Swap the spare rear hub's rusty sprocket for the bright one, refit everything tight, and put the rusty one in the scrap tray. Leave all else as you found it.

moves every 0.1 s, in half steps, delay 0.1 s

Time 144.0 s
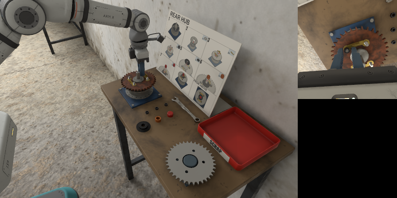C540 R486628448500600500516500401018e413543398

R501498504499624498500
R502500503500624500500
R502500503500624500500
R503500500500624500500
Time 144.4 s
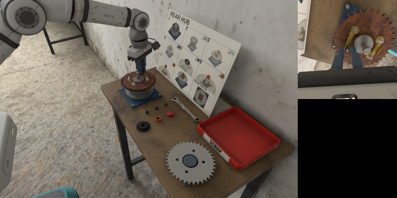C540 R486627450500600500434500425018e413543399

R504500502500624500500
R506500501500610500491
R502500499500532500500
R497500500500448500500
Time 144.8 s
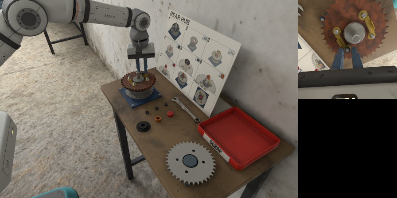C540 R487627450500600500400500501017e413544399

R497498500500402500500
R496498498500394500500
R498500497500394500497
R498500497500394500497
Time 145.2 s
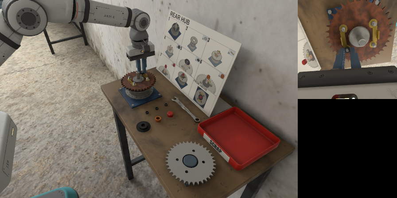C540 R487627450500600500413500451013e413543399

R498500497500394500497
R499500496500394500505
R499500496500394500500
R501500494500394500500
